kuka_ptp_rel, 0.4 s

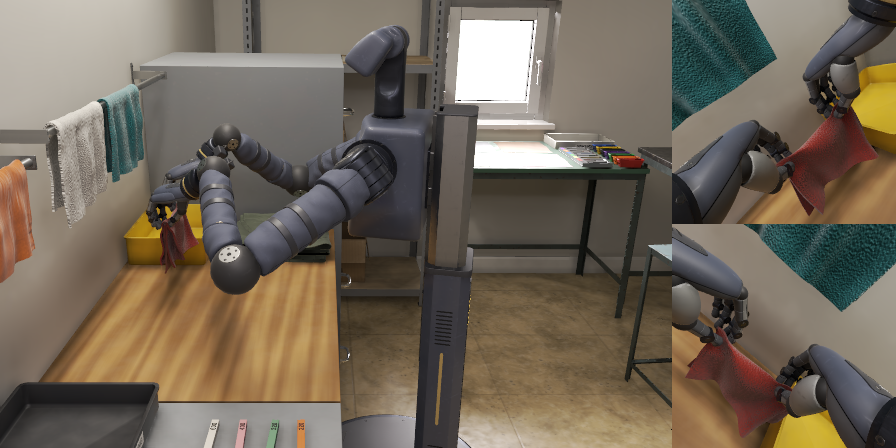R joints 57 13 -47 100 32 -85 34, 593 24 201, 12 13 -98, 90 39 17, 4, tips 16 42 122, 21 60 125, 4 62 126, -12 56 122, -27 57 110. L joints 52 46 -48 123 34 -75 55, 562 146 201, 28 -15 -95, -94 12 -30, 4, tips 19 -42 122, 22 -60 125, 5 -61 125, -12 -54 122, -27 -57 109. Torso joints 670. Base. Camera -168 1533 731, 21 -92 -33, -98 -22 1

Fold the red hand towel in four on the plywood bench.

R: PTP_REL {A1 -1.51, A2 7.30, A3 4.52, A4 4.24, A5 5.00, A6 -0.71, A7 -3.01}
R: GRIP(0.0)
L: PTP_REL {A1 3.44, A2 -9.44, A3 -4.81, A4 -1.00, A5 -7.02, A6 -5.59, A7 3.13}
L: GRIP(0.0)
